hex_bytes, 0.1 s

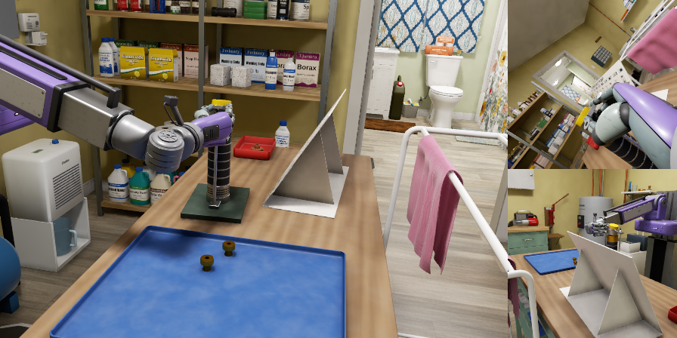R -85 234 1040, -17 -11 98, 99 -3 17, 14, tips 20 44 117, 21 87 123, 4 58 119, -14 59 116, -29 88 105. Base. Camera 503, 2 34 94, 100 -5 0

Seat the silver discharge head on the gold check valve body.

8197F3817800800800FF6800800800800800800800800800800800800800800800800800800
